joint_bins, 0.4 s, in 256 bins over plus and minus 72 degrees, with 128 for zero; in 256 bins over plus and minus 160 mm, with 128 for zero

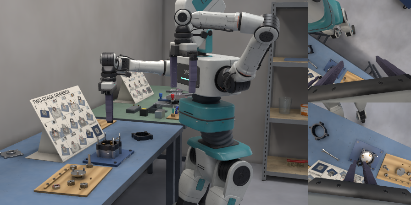R joints 95 17 -82 79 -87 101 -87, 504 -62 1023, 0 0 -100, 50 86 -1, 25. L joints -6 134 35 108 -41 95 -143, 336 286 1200, 0 0 -100, 0 100 0, 128. Torso joints 374. Base. Camera 1107 1613 1450, -43 -88 -20, -90 44 0

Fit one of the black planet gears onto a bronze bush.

118 124 122 126 120 118 128 0 128 128 128 128 128 128 128 255 128 128 128 128
